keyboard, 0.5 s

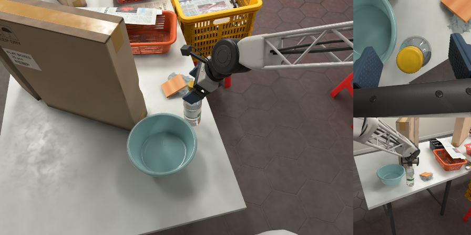R 23 645 528, -58 81 13, 23 0 97, 94. Camera 1597, -4 84 54, 100 4 0

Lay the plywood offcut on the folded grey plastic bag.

> a8 r48 w35 q5
